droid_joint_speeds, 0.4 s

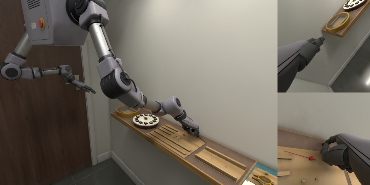R joints -16 32 75 -2 -35 62, 337 -581 9, 1 0 -100, 71 -71 1, 0, tips 32 78 94, 26 110 121, 5 40 64, -11 38 59, -27 36 54. L joints -40 10 131 27 -58 -33, 241 239 108, 0 0 -100, -82 57 -1, 29, tips 56 -104 75, 30 -143 96, 5 -153 102, -20 -145 97, -44 -123 85. Torso joints 660. Base. Camera -405 -804 466, 77 58 -28, 60 -80 0

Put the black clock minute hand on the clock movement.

[-0.07, 0.12, -0.08, 0.12, 0.14, 0.01, 1.00, 0.000, 0.000, 0.000, 0.000, -0.006, 0.001, 0.000, 0.000, 0.000, 0.000, 0.000, 0.000, 0.000, 0.000, 0.000, 0.00, 0.00, 0.00, 0.00, 0.00, 0.00, 0.70, 0.000, 0.000, 0.000, 0.000, 0.000, 0.000, 0.000, 0.000, 0.000, 0.000, 0.000, 0.000, 0.000, 0.000, 0.000, 0.000, 0.000, 0.000, 0.000]
